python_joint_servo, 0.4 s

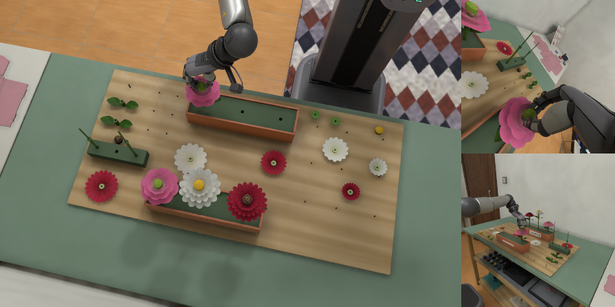R joints 149 89 31 111 -126 -98 102, 428 -453 964, 0 0 -100, 13 -99 0, 16, tips 13 22 105, 20 51 106, 6 51 106, -9 35 50. Torso joints 766. Base. Camera 885 -263 1859, -31 -8 -95, -22 98 -1
arm.servo_j([2.605, 1.552, 0.547, 1.940, -2.191, -1.712, 1.773])
arm.gripper.move(0.016)
arm.move_thumb(0.013, 0.022, 0.105)
arm.move_index(0.020, 0.051, 0.106)
arm.move_middle(0.006, 0.051, 0.106)
arm.move_ring(-0.009, 0.035, 0.050)
torso.move(0.766)
base.move(0.000, 0.000, 0.000)

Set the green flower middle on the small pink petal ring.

arm.servo_j([2.607, 1.562, 0.547, 1.941, -2.200, -1.715, 1.768])
arm.gripper.move(0.001)
arm.move_thumb(0.014, 0.029, 0.103)
arm.move_index(0.019, 0.046, 0.105)
arm.move_middle(0.005, 0.049, 0.105)
arm.move_ring(-0.009, 0.035, 0.049)
